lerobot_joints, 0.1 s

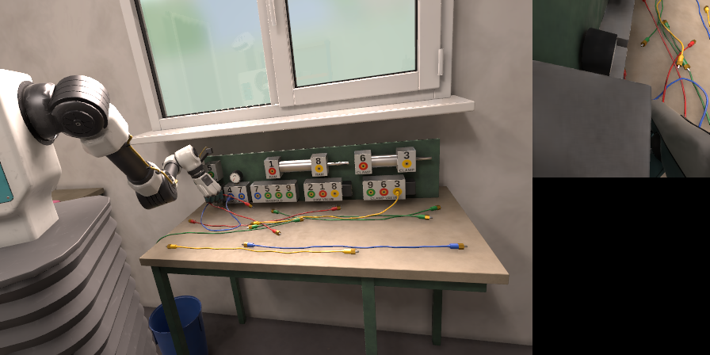R joints 35 11 63 -9 -96 137, 548 -400 41, 47 8 -88, -66 -64 -41, 0, tips 11 37 105, 18 57 108, 6 45 63, -10 43 56, -22 42 51. Torso joints 335. Base. Camera -685 -406 478, 94 -17 -29, -22 -96 -14
{"j1.pos": 35.2, "j2.pos": 11.4, "j3.pos": 63.3, "j4.pos": -9.1, "j5.pos": -95.8, "j6.pos": 136.6, "grip.pos": 0, "thumb_x.pos": 10.9, "thumb_y.pos": 36.8, "thumb_z.pos": 105.2, "index_x.pos": 18.4, "index_y.pos": 57.0, "index_z.pos": 108.3, "middle_x.pos": 6.3, "middle_y.pos": 44.7, "middle_z.pos": 62.8, "ring_x.pos": -10.2, "ring_y.pos": 43.3, "ring_z.pos": 56.1, "little_x.pos": -21.8, "little_y.pos": 41.8, "little_z.pos": 51.0, "t1.pos": 334.7, "forward.pos": 0.0, "left.pos": 0.0, "turn_left.pos": 0.0}

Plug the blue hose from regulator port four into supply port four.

{"j1.pos": 38.0, "j2.pos": 11.5, "j3.pos": 59.5, "j4.pos": -9.2, "j5.pos": -94.8, "j6.pos": 137.9, "grip.pos": 0, "thumb_x.pos": 21.9, "thumb_y.pos": 62.9, "thumb_z.pos": 85.8, "index_x.pos": 24.9, "index_y.pos": 29.8, "index_z.pos": 86.5, "middle_x.pos": 6.3, "middle_y.pos": 45.2, "middle_z.pos": 62.3, "ring_x.pos": -10.4, "ring_y.pos": 43.4, "ring_z.pos": 56.0, "little_x.pos": -21.8, "little_y.pos": 41.8, "little_z.pos": 50.5, "t1.pos": 334.8, "forward.pos": 0.2, "left.pos": -0.2, "turn_left.pos": 0.0}
